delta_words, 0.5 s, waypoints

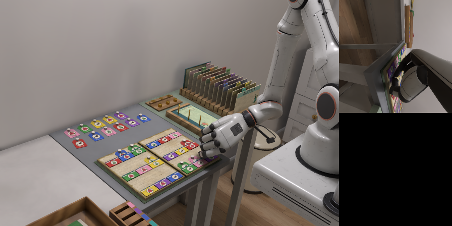R 195 803 1197, -64 69 35, -51 -2 -86, 0, tips 25 52 155, 26 79 157, 9 64 89, -15 61 80, -31 60 72. Base. Camera 825, 5 48 88, 100 -9 0

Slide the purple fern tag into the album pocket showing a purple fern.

R left 2 up 7 away 1 tipaway 0 open 4t500495500i499506500m500499505r500499502l501498503 B499500500
